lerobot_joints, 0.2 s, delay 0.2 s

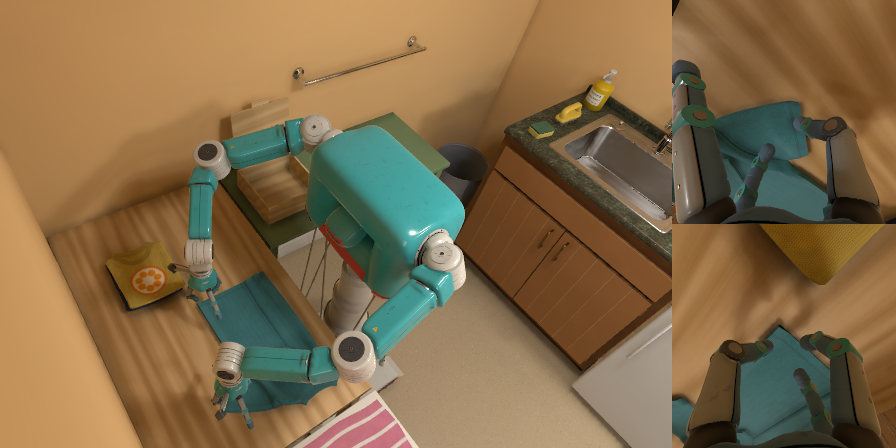R joints 68 39 -77 86 -103 76 62, 482 -164 61, 0 1 -100, -100 2 0, 36, tips 0 -25 123, 32 0 123, 0 25 123, -97 0 107. L joints 74 26 -81 56 -95 74 45, 562 152 60, 0 1 -100, 100 0 0, 33, tips 0 23 123, 96 0 109, 0 -23 123, -94 0 110. Torso joints 479. Base. Camera 783 604 1374, -47 -46 -76, -80 59 14
{"right_j1.pos": 67.8, "right_j2.pos": 38.9, "right_j3.pos": -77.5, "right_j4.pos": 85.9, "right_j5.pos": -102.9, "right_j6.pos": 76.3, "right_j7.pos": 61.9, "right_grip.pos": 29, "right_thumb_x.pos": 0.0, "right_thumb_y.pos": -24.6, "right_thumb_z.pos": 123.1, "right_index_x.pos": 31.5, "right_index_y.pos": 0.0, "right_index_z.pos": 123.2, "right_middle_x.pos": 0.0, "right_middle_y.pos": 24.7, "right_middle_z.pos": 123.0, "right_ring_x.pos": -97.0, "right_ring_y.pos": 0.0, "right_ring_z.pos": 107.3, "left_j1.pos": 74.3, "left_j2.pos": 26.4, "left_j3.pos": -80.7, "left_j4.pos": 56.2, "left_j5.pos": -95.2, "left_j6.pos": 74.4, "left_j7.pos": 44.5, "left_grip.pos": 27, "left_thumb_x.pos": 0.0, "left_thumb_y.pos": 23.5, "left_thumb_z.pos": 123.3, "left_index_x.pos": 96.2, "left_index_y.pos": 0.0, "left_index_z.pos": 108.5, "left_middle_x.pos": 0.0, "left_middle_y.pos": -23.4, "left_middle_z.pos": 123.2, "left_ring_x.pos": -94.1, "left_ring_y.pos": 0.0, "left_ring_z.pos": 110.5, "t1.pos": 479.0, "forward.pos": 0.0, "left.pos": 0.0, "turn_left.pos": 0.0}

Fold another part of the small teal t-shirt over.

{"right_j1.pos": 67.8, "right_j2.pos": 38.6, "right_j3.pos": -77.5, "right_j4.pos": 85.2, "right_j5.pos": -102.8, "right_j6.pos": 76.2, "right_j7.pos": 61.5, "right_grip.pos": 28, "right_thumb_x.pos": 0.0, "right_thumb_y.pos": -24.7, "right_thumb_z.pos": 123.5, "right_index_x.pos": 31.2, "right_index_y.pos": 0.0, "right_index_z.pos": 123.1, "right_middle_x.pos": 0.0, "right_middle_y.pos": 24.8, "right_middle_z.pos": 123.0, "right_ring_x.pos": -97.1, "right_ring_y.pos": 0.0, "right_ring_z.pos": 107.2, "left_j1.pos": 74.3, "left_j2.pos": 25.5, "left_j3.pos": -80.7, "left_j4.pos": 54.3, "left_j5.pos": -95.2, "left_j6.pos": 74.1, "left_j7.pos": 43.6, "left_grip.pos": 27, "left_thumb_x.pos": 0.0, "left_thumb_y.pos": 23.7, "left_thumb_z.pos": 123.3, "left_index_x.pos": 96.6, "left_index_y.pos": 0.0, "left_index_z.pos": 108.7, "left_middle_x.pos": 0.0, "left_middle_y.pos": -23.5, "left_middle_z.pos": 123.3, "left_ring_x.pos": -96.2, "left_ring_y.pos": 0.0, "left_ring_z.pos": 108.4, "t1.pos": 479.0, "forward.pos": 0.1, "left.pos": 0.0, "turn_left.pos": 0.0}
